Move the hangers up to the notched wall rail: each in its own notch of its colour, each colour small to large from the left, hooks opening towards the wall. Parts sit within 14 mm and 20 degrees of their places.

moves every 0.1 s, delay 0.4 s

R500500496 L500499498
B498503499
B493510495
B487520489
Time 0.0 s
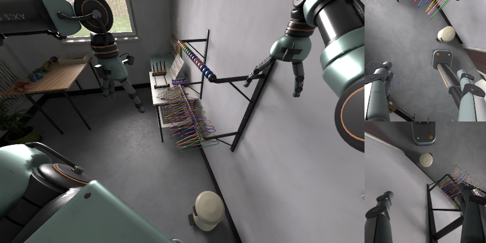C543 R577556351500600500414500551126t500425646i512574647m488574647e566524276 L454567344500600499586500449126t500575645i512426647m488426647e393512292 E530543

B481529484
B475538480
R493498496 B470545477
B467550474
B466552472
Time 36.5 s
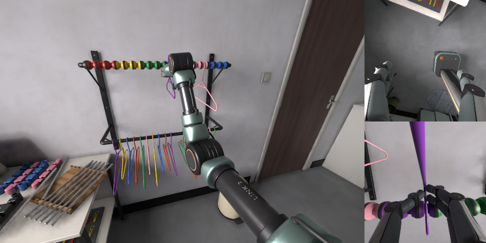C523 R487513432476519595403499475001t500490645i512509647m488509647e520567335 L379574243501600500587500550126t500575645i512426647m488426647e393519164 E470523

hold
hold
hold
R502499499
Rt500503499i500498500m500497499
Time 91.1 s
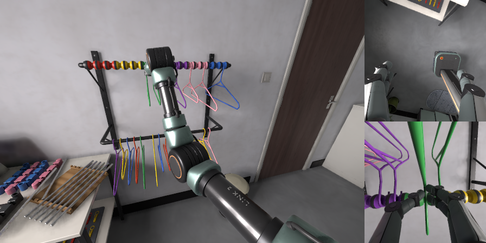C523 R470510420474519595403500474001t500491646i512509647m488509646e508566329 L379574243501600500587500550126t500575645i512426647m488426647e393519165 E470523

R500517505
R501515504
R501510502
hold
R501499499
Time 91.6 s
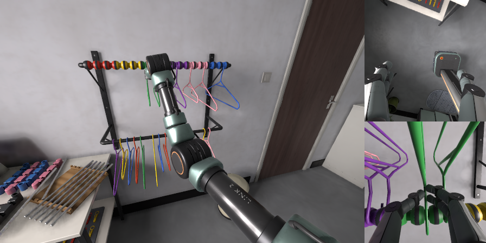C523 R468516428475521595403500475001t500491646i512509647m488509646e510564330 L379574243501600500587500550126t500575645i512426647m488426647e393519165 E470523

hold
hold
hold
hold
R503499500
hold
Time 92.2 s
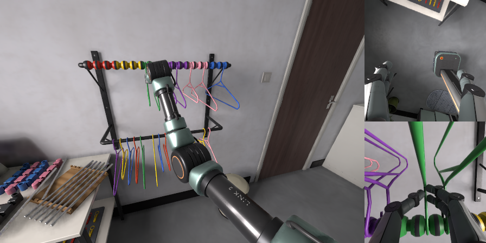C523 R468519429475521595403500475001t500491646i512509647m488509646e510567330 L379574243501600500587500550126t500575645i512426647m488426647e393519165 E470523

hold
R502499499499500500500
hold
Rt500505498i500497499m500496499
Rt500502500i500499500m500499500
R502499499t500499500i500501500m500501500
Rt500498500i500502500m500502500
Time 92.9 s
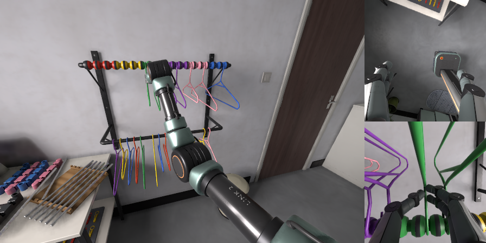C523 R468519429475521594403499475001t500491646i512509647m488509646e510567330 L379574243501600500587500550126t500575645i512426647m488426647e393519165 E470523

Rt500497499i500503499m500503499
Rt500496500i500504500m500504500
Rt500494500i500506500m500505500
hold
hold
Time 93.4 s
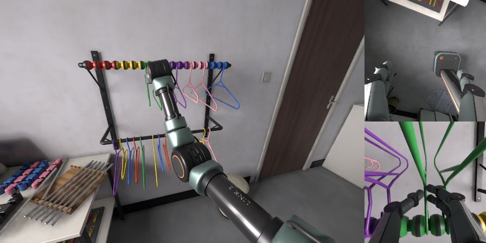C523 R469519429475522594403499475005t500489646i512510647m488511647e510567330 L379574243501600500587500550126t500575645i512426647m488426647e393519165 E470523

hold
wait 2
R504497492
R506496484
R508494475
R511494469
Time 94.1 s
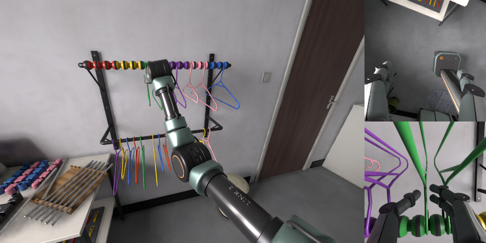C523 R469519429475522594403499475017t500483646i512517647m488516647e510567330 L379574243501600500587500550126t500575645i512426647m488426647e393519165 E470523

R515497467
R520503466500499500500
R527512465
R533522465
R533529467500499500500
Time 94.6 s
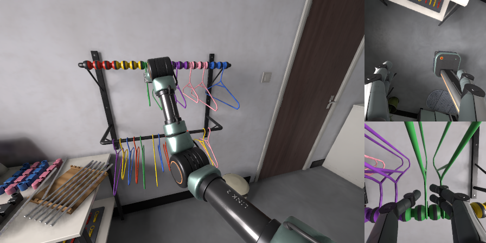C523 R471518421475521594403499474017t500482646i512517647m488516647e508572328 L379574243501600500587500550126t500575645i512426647m488426647e393519165 E470523

R531534471501499500500
R526541477
R520548483500500500500
R510550493
R503553501500500500500
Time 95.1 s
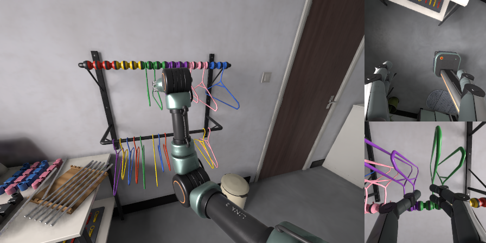C523 R485526401473521594404500473017t500482646i512517647m488516647e511590326 L379574243501600500587500550126t500575645i512426647m488426647e393519165 E470523

R496552508501500500500
R491552512
R488550514
R487549515
R485548517501500501500
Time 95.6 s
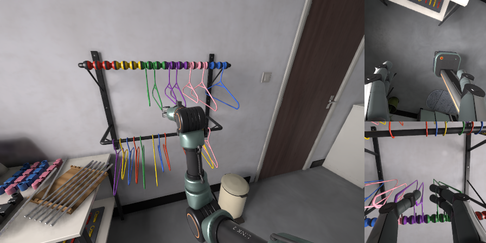C523 R492552394473520594404500472017t500482646i512517647m488516647e522615316 L379574243501600500587500550126t500575645i512426647m488426647e393519165 E470523

R484548518
R483548519501500500500
R483546519
R484545520
R484545521
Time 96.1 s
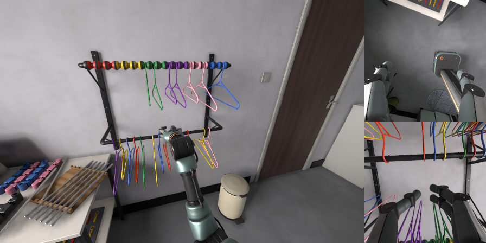C523 R486577401473519594404500472017t500482646i512517647m488516647e527629301 L379574243501600500587500550126t500575645i512426647m488426647e393519165 E470523

R483544524501500500500
R484538525
R487530525
R491518523
R496508514
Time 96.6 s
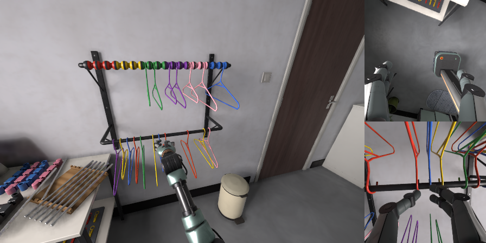C523 R476606414473518595404500472017t500482646i512517647m488516647e527632297 L379574243501600500587500550126t500575645i512426647m488426647e393519165 E470523

hold
R501499499
hold
R501500501t500505500i500495500m500496500
R499500507500501501500t500506500i500494500m500495500
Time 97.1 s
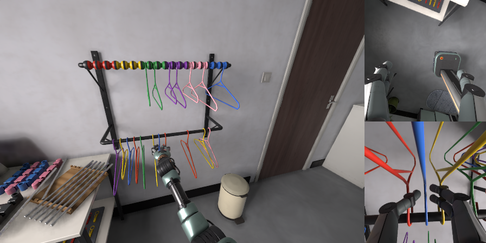C523 R469620426473516595404500473017t500482646i512517647m488516647e524627303 L379574243501600500587500550126t500575645i512426647m488426647e393519165 E470523

R498501512500502501500t500506500i500494500m500495500
R498500508t500506499i500494499m500495500
R500500503t500506500i500494500m500495500
Rt500501500i500494500m500495500
Rt500502499i500498499m500498499
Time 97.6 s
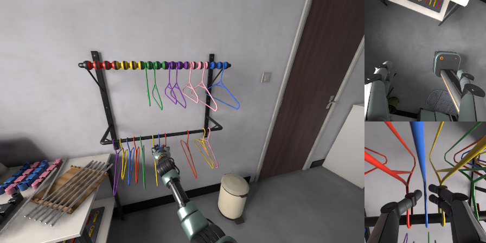C523 R469620426473517595404500473013t500485646i512515647m488514647e524626304 L379574243501600500587500550126t500575645i512426647m488426647e393519165 E470523

Rt500506497i500496497m500496498
R501499499t500508496
R501497499t500508497i500495498m500495498
R502491497
R502485495
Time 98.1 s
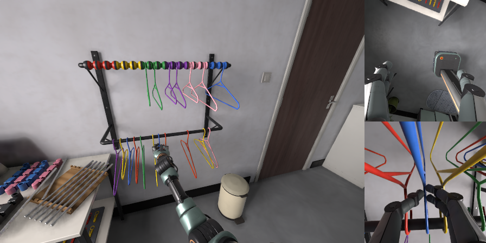C523 R468621429475516595403499474002t500489646i512508648m488509647e523624306 L379574243501600500587500550126t500575645i512426647m488426647e393519165 E470523

R503480491
R504477487
R506480481500499501500
R508483475
R510483471498499500500
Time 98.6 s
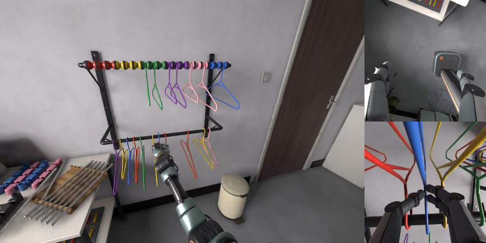C523 R468618428475516595403500474001t500491646i512509647m488509647e523624305 L379574243501600500587500550126t500575645i512426647m488426647e393519165 E470523

R512481469496498499500
R515477465495497499500
R518473462494497499500
R524470462494498498500
R528469465494499498500
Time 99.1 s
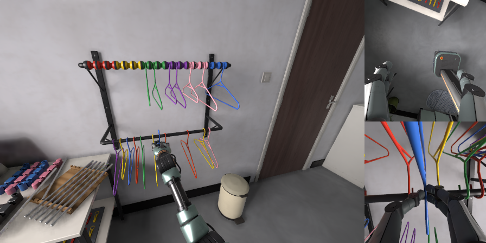C523 R471608417473518595404499473001t500491646i512509647m488509647e523629299 L379574243501600500587500550126t500575645i512426647m488426647e393519165 E470523

R534470471494500498500
R538471478495501498500
R542470483496502498500
R544470487496503499500
R544471490496504499500
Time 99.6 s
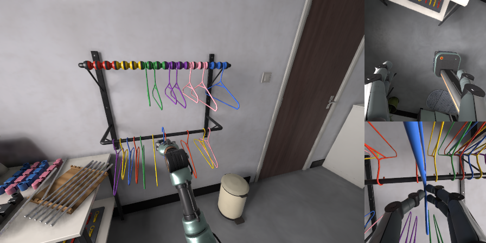C523 R481594397469528591405499469001t500491646i512509647m488509647e526633294 L379574243501600500587500550126t500575645i512426647m488426647e393519165 E470523

R545469492497504499500
R544469494497504498500
R544467495497504498500
R542467497497504499500
R542467498497504499500
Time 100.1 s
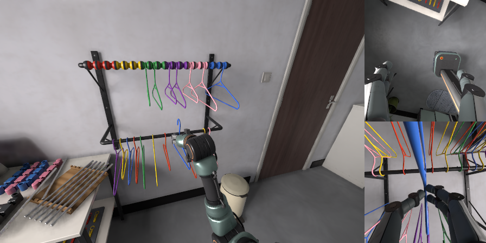C523 R503578387474536589404499472001t500491646i512509647m488509647e544627310 L379574243501600500587500550126t500575645i512426647m488426647e393519165 E470523

R543465500496504499500
R542465502496504499500
R540467505497504499500
R538468510497503499500
R535467518499502499500
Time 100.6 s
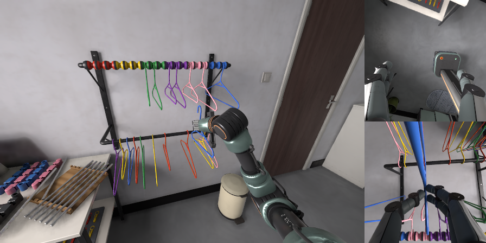C523 R526561385482542589402501479001t500491646i512509647m488509647e580603326 L379574243501600500587500550126t500575645i512426647m488426647e393519165 E470523

R530466525502501500500
R519466532505500501500
R508465536507498501500
R500466538509497501500
R495467539510497502500
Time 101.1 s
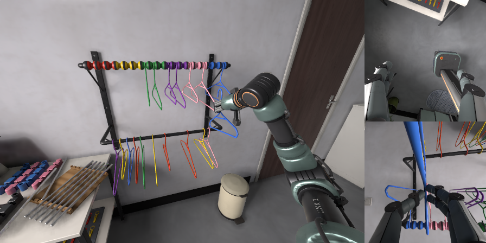C523 R547543390488547587401501486001t500491646i512509647m488509647e598580325 L378574243501600500587500550126t500575645i512426647m488426647e393519165 E470523

R493468540511497503500
R491470540511496503500
R490474541510496503500
R489477540510496503500
R489482534508497502500
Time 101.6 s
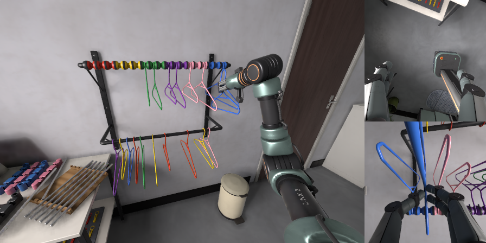C523 R552525410483536592402500481001t500491646i512509647m488509647e581577335 L379574243500600500587500550126t500575645i512426647m488426647e393519165 E470523

R492487527506498501500
R495492515504499501500
hold
hold
hold
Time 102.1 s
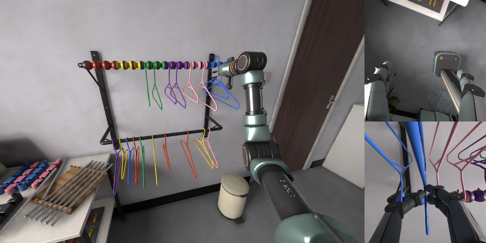C523 R547512432474520594404499474001t500491646i512509647m488509647e566570340 L379574243500600500587500550126t500575645i512426647m488426647e393519165 E470523

hold
hold
hold
R500499498
hold
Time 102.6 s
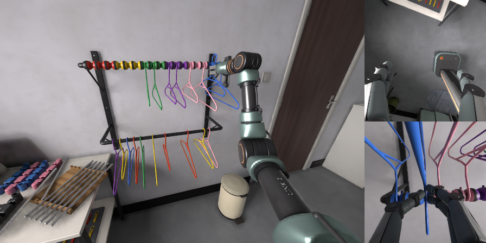C523 R545510436473517595404499473001t500491646i512509647m488509647e564568341 L379574243501600500587500550126t500575645i512426647m488426647e393519165 E470523

R500499499
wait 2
R498500512499500500500
R496501524498501499500
R494503522498501499500
R495506515499501499500
R498512509
R500515505500501500500
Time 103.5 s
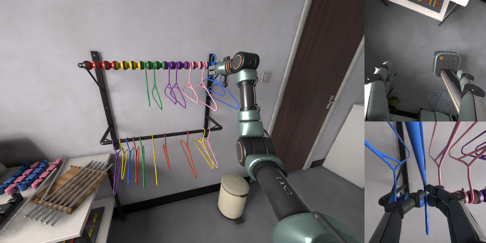C523 R545510439473517595404499473001t500491646i512509647m488509647e562567341 L379574243500600500587500550126t500575645i512426647m488426647e393519165 E470523

R501517504
R500513503
R500507500
hold
hold
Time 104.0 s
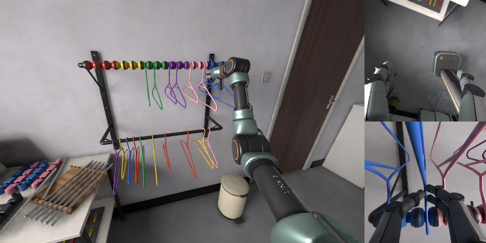C523 R543516447475520595403500475001t500491646i512509647m488509647e558565341 L379574243501600500587500550126t500575645i512426647m488426647e393519165 E470523

hold
Rt500505498i500496498m500496498
Rt500502499i500499499m500499499
Rt500499500i500501500m500501500
Rt500498500i500502500m500502500
Rt500497500i500503500m500503500
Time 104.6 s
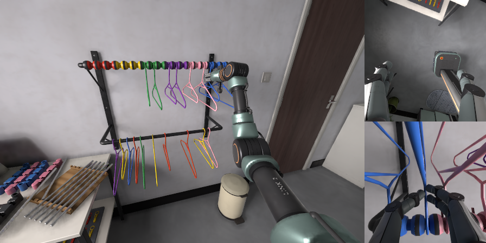C523 R542520448475520595403500475001t500491646i512509647m488509647e559568341 L379574243501600500587500550126t500575645i512426647m488426647e393519165 E470523

Rt500496500i500504500m500504500
Rt500494500i500506500m500505500
hold
hold
Ri500501500
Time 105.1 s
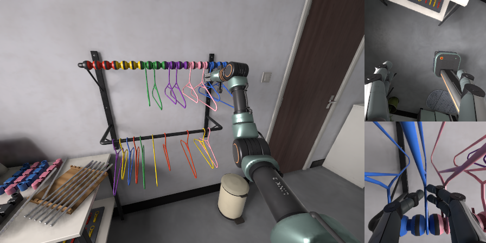C523 R542520448475520595403500475005t500489646i512511647m488512647e559568341 L379574243501600500587500550126t500575645i512426647m488426647e393519165 E470523

hold
hold
R503497491
R505496483
R508494475
R509493469
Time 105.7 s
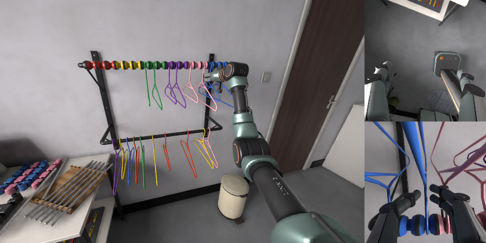C523 R542520448475520595403500475017t500483646i512517647m488516647e559568341 L379574243501600500587500550126t500575645i512426647m488426647e393519165 E470523

R508495464499501500500
R505499461498503500500
R502506456497505500500
R499513453497506500500
R497518451497506500500
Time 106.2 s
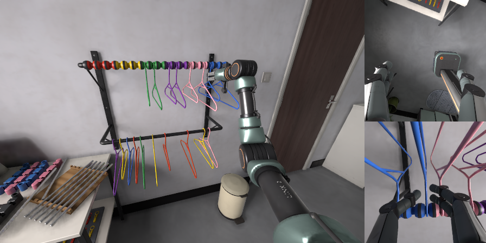C523 R546517436476520595403500475017t500483646i512517647m488516647e565573340 L379574243501600500587500550126t500575645i512426647m488426647e393519165 E470523

R496522452497506500500
R495526454497506500500
R494531456496506500500
R494535463496505500500
R494540468497505500500
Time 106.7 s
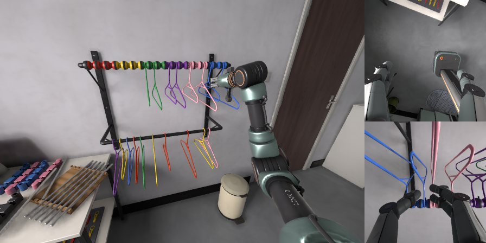C523 R545524412485524596401499485017t500483646i512517647m488516647e576582336 L379574243501600500587500550126t500575645i512426647m488426647e393519165 E470523

R495545481498505500500
R494549495498504500500
R494549509499503500500
R496548520
R499545526500499500500
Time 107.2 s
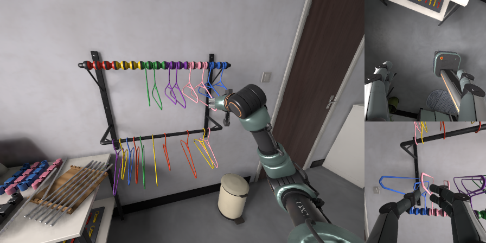C523 R542543392496529596400499496017t500483646i512517647m488516647e588590328 L379574243501600500587500550126t500575645i512426647m488426647e393519165 E470523

R501543528501498500500
R504542529502497500500
R507541530503497500500
R509540530503496500500
R510542531502495500500
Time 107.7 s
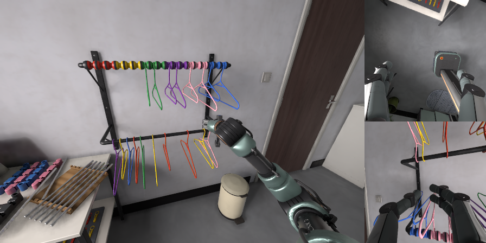C523 R540567399499530595400499499017t500483646i512517647m488516647e595602318 L379574243501600500587500550126t500575645i512426647m488426647e393519165 E470523

R512540531503495500500
R513539531503495500500
R513539531503494500500
R512539532503494500500
R510535533503494500500
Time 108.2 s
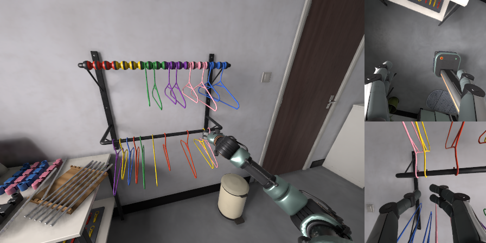C523 R544593418492525596400499492017t500483646i512517647m488516647e600606309 L379574243501600500587500550126t500575645i512426647m488426647e393519165 E470523

R508531534503494501500
R504524532503495501500
R500514526503497500500
R498506515
R499500504
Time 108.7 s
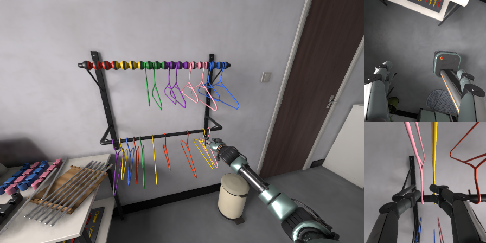C523 R550614436482520596402500481017t500483646i512517647m488516647e594614308 L378574243501600500587500550126t500575645i512426647m488426647e393519165 E470523

hold
hold
R499500507t500505500i500495500m500495500
R498501514t500506500i500494500
R497501511t500506500i500494500m500494500
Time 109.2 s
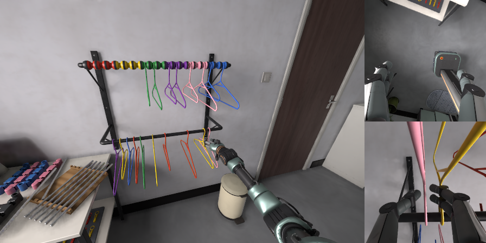C523 R550620446478517596403500478017t500483646i512517647m488516647e584616313 L379574243501600500587500550126t500575645i512426647m488426647e393519165 E470523

R499499503500499500500t500506500i500494500m500494500
Rt500506500i500494500m500494500
Rt500501499i500494499m500494499
Rt500504498i500497498m500497498
Rt500508496i500496497m500495497
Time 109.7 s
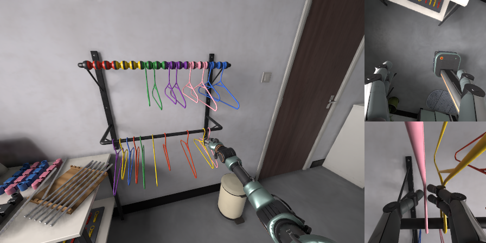C523 R549621450478517596403500477005t500489646i512511647m488511647e580616316 L379574243501600500587500550126t500575645i512426647m488426647e393519165 E470523

R500498499m500497498
R501492497500501500500i500496498m500495498
R502485495i500495498
R502479491500501500500
R503477487499501500500
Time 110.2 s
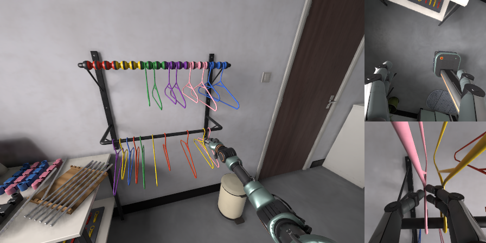C523 R549621450477517596403500477001t500490646i512508647m488509647e580616316 L379574243501600500587500550126t500575645i512426647m488426647e393519165 E470523

R505480481
R507483474499501500500
R507482469498504499500
R505479467497507498500
R501474462495510497500
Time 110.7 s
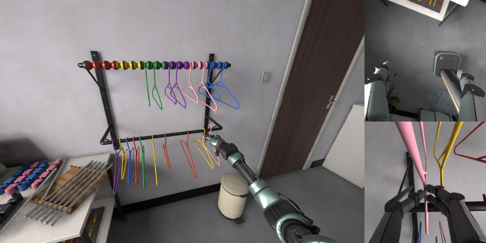C523 R550612446479518596402500479001t500491646i512509647m488509647e585614315 L379574243501600500587500550126t500575645i512426647m488426647e393519165 E470523

R497472459494511496500
R493470456494511496500
R489471456493510497500
R485472458494507498500
R481471459494504499500
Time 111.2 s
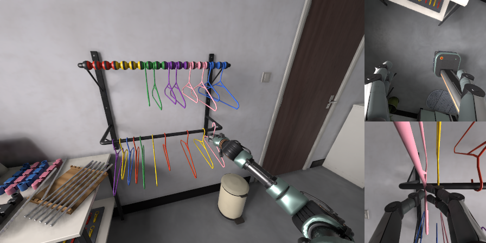C523 R552601428491524597401503490001t500491646i512509647m488509647e601607308 L379574243501600500587500550126t500575645i512426647m488426647e393519165 E470523

R476469464495501499500
R473467469
R473462477500497500500
R476457484501496501500
R483452491502495501500
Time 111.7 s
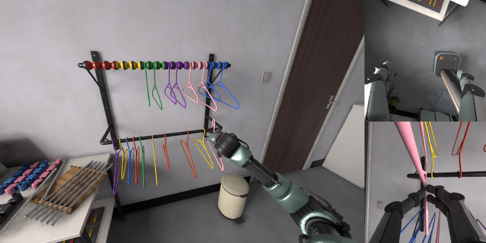C523 R545586405505535594400507503001t500491646i512509647m488509647e600604311 L378574243500600500587500550126t500575645i512426647m488426647e393519165 E470523

R489448497503495501500
R494449503503495502500
R496448508504495502500
R499451514504495502500
R501452519503495502500
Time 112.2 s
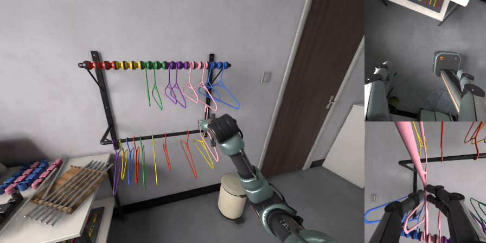C523 R533564396499534594400506496001t500491646i512509647m488509647e575611322 L379574243501600500587500550126t500575645i512426647m488426647e393519165 E470523

R501454524503495502500
R500456527504496503500
R497459530504497503500
R495460533504497502500
R494464534504497502500
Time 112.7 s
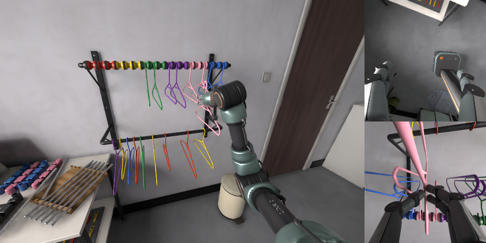C523 R531537404489529595401503487001t500491646i512509647m488509647e563595334 L379574243501600500587500550126t500575645i512426647m488426647e393519165 E470523

R495469535504498502500
R496477532504499501500
R496484527503499501500
R498492515
hold
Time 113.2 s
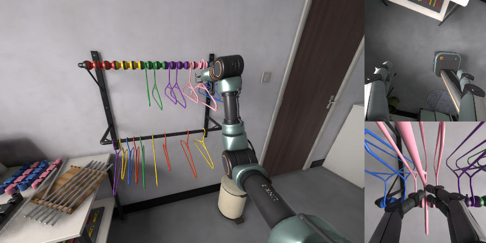C523 R528516422481523596402500481001t500491646i512509647m488509647e552578340 L379574243501600500587500550126t500575645i512426647m488426647e393519165 E470523

hold
R502499499501500500500
hold
R501500499
R500500501
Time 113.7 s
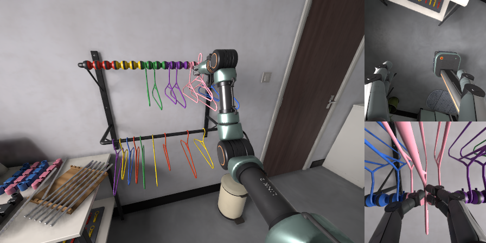C523 R526510431480520596402499480001t500491646i512509647m488509647e547569341 L379574243501600500587500550126t500575645i512426647m488426647e393519165 E470523

R498501511
R496502521i500496499m500494497
R496505521
R496507516500501499500
R498512510
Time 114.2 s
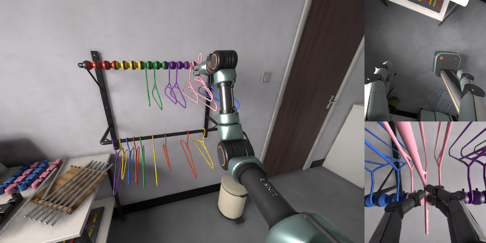C523 R526510432480519596402500480001t500491646i512509647m488509647e547570341 L379574243501600500587500550126t500575645i512426647m488426647e393519165 E470523

R499516506
R500517504
R500513502
R500507501
hold
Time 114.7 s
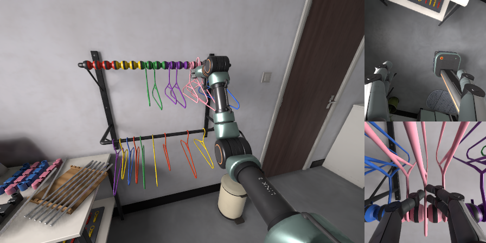C523 R524515442481520596402500480001t500491646i512509647m488509646e544568341 L379574243501600500587500550126t500575645i512426647m488426647e393519165 E470523

R501500499
hold
Rt500505498i500496499m500496499
R501500499t500502500i500499500m500499500
Rt500499500i500501500m500501500
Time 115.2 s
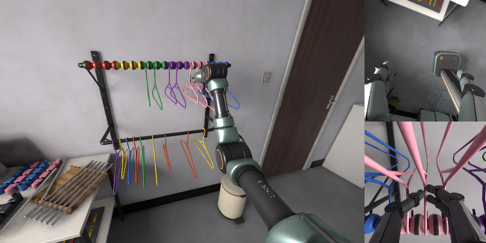C523 R524520443481519596402500480001t500491646i512509647m488509646e545572341 L379574243501600500587500550126t500575645i512426647m488426647e393519165 E470523

Rt500498500i500502500m500502500
Rt500497499i500504499m500503499
Rt500496500i500505500m500504500
Rt500494500i500506500m500505500
Ri500504500
hold
